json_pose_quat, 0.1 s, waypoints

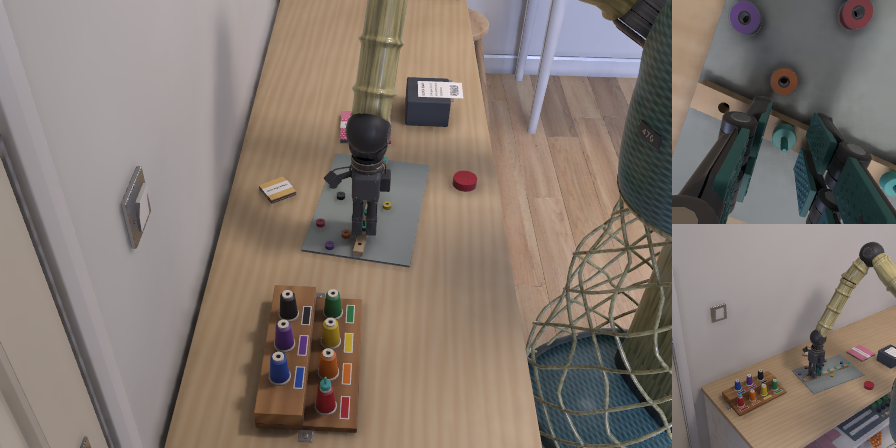R 647 -236 42, 1 0 -100, -36 -93 0, 30. Base. Camera 1066 863 1080, -23 -71 -67, -95 31 0
{"arm": {"position": [0.647, -0.236, 0.042], "rotation": [0.001, 0.983, -0.183, 0.003], "gripper": 0.030}, "base": [0.000, 0.000, 0.000]}

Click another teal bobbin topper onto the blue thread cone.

{"arm": {"rotation": [0.003, 0.983, -0.183, 0.002], "gripper": 0.000}, "base": [0.000, 0.000, 0.001]}
